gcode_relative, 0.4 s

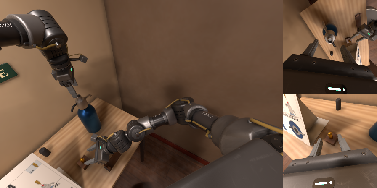R 418 123 94, 21 79 -57, 96 -26 0, 50. L 636 90 342, 1 0 -100, -100 4 -1, 74. Base. Camera 125 -32 741, 65 -27 -71, -39 -92 0

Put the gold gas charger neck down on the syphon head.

T1 G91 G1 X6.7 Y26.8 Z-27.7 A0.0 B0.0 C0.2 S50.1
